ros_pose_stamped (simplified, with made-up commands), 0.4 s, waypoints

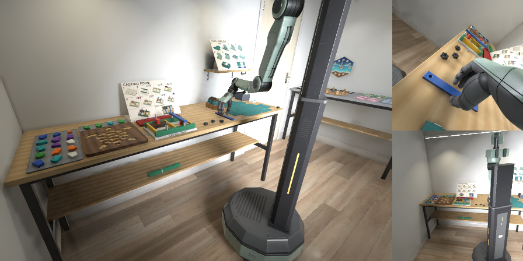R 432 -206 32, 1 2 -100, 46 89 2, 33, tips 19 29 149, 31 81 150, 8 81 150, -14 49 80. Base. Camera -40 1166 488, 43 -81 -39, -88 -47 1
pose: {position: {x: 0.4322, y: -0.2061, z: 0.0323}, orientation: {x: 0.234, y: 0.972, z: 0.011, w: 0.002}}
gripper: {position: 0.0329}
thumb: {thumb_x: 0.0194, thumb_y: 0.0293, thumb_z: 0.1486}
index: {index_x: 0.0307, index_y: 0.0814, index_z: 0.1503}
middle: {middle_x: 0.0082, middle_y: 0.0814, middle_z: 0.1503}
ring: {ring_x: -0.0136, ring_y: 0.0487, ring_z: 0.0798}
base: {forward: 0.0000, left: 0.0000, turn_left: 0.000}

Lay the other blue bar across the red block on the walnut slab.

pose: {position: {x: 0.4324, y: -0.2065, z: 0.0177}, orientation: {x: 0.234, y: 0.972, z: 0.010, w: 0.003}}
gripper: {position: 0.0188}
thumb: {thumb_x: 0.0194, thumb_y: 0.0347, thumb_z: 0.1486}
index: {index_x: 0.0307, index_y: 0.0723, index_z: 0.1498}
middle: {middle_x: 0.0082, middle_y: 0.0723, middle_z: 0.1499}
ring: {ring_x: -0.0137, ring_y: 0.0487, ring_z: 0.0792}
